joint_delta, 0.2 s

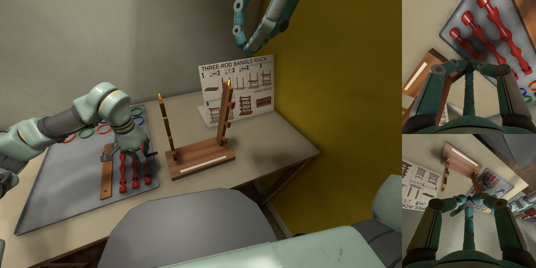R joints 140 42 -93 98 -84 117 104, 386 -156 462, 9 29 -95, -21 94 26, 13, tips 0 -14 146, 13 7 146, -12 7 146. L joints 76 37 -72 118 -141 128 119, 429 149 102, 0 -2 -100, 7 100 -2, 13, tips 0 15 145, 12 -7 146, -12 -7 146. Torso joints 298. Base. Head -10 48. Camera 103 -14 551, 66 -12 -75, -17 -98 0

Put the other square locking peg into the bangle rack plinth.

R542459471389479582373488t500509496i487495493m515492491 L482480466502468500522487t499491495i490506495m513509492 B500500500
